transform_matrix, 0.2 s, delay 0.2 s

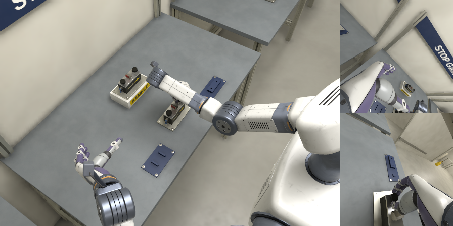R 603 -317 76, 0 0 -100, -60 -80 0, 18, tips 11 29 124, 24 62 125, 6 63 126, -10 43 56, -22 42 51. L 555 182 442, 40 -88 -25, -79 -47 39, 96, tips 15 12 123, 21 -106 124, 4 -106 125, -13 -107 122, -28 -104 102. Camera 168 422 1175, 32 -48 -82, -84 -55 0
right matrix: 0.797 -0.604 -0.004 0.603 -0.604 -0.797 0.004 -0.317 -0.005 -0.001 -1.000 0.076; gripper: 0.018; thumb: 0.011 0.029 0.124; index: 0.024 0.062 0.125; middle: 0.006 0.063 0.126; ring: -0.010 0.043 0.056; little: -0.022 0.042 0.051
left matrix: 0.462 -0.791 0.402 0.555 -0.038 -0.470 -0.882 0.182 0.886 0.392 -0.247 0.442; gripper: 0.096; thumb: 0.015 0.012 0.123; index: 0.021 -0.106 0.124; middle: 0.004 -0.106 0.125; ring: -0.013 -0.107 0.122; little: -0.028 -0.104 0.102

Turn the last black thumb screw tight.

right matrix: 0.996 -0.087 -0.005 0.604 -0.087 -0.996 0.002 -0.318 -0.005 -0.001 -1.000 0.079; gripper: 0.026; thumb: 0.011 0.025 0.124; index: 0.024 0.066 0.125; middle: 0.006 0.067 0.125; ring: -0.011 0.042 0.056
left matrix: 0.461 -0.791 0.402 0.554 -0.038 -0.470 -0.882 0.182 0.886 0.392 -0.247 0.443
